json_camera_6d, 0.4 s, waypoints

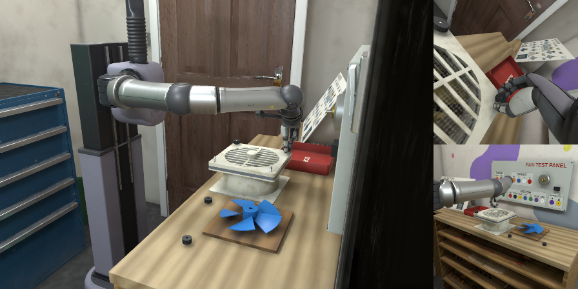R 221 10 1056, -1 95 32, 36 -29 89, 17, tips 13 24 105, 21 53 106, 5 53 105, -8 36 47. Base. Camera 463, 0 -94 -33
{"arm": {"position": [0.221, 0.010, 1.056], "rotation": [-0.933, -0.125, 0.337, 0.359, -0.292, 0.887], "gripper": 0.017, "thumb": [0.013, 0.024, 0.105], "index": [0.021, 0.053, 0.106], "middle": [0.005, 0.053, 0.105], "ring": [-0.008, 0.036, 0.047]}, "base": [0.000, 0.000, 0.000]}

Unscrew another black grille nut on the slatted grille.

{"arm": {"position": [0.220, 0.010, 1.056], "rotation": [-0.401, -0.301, 0.865, 0.916, -0.121, 0.382], "gripper": 0.025, "thumb": [0.013, 0.021, 0.105], "index": [0.021, 0.057, 0.106], "middle": [0.005, 0.057, 0.105], "ring": [-0.008, 0.036, 0.047]}, "base": [0.000, 0.000, 0.000]}
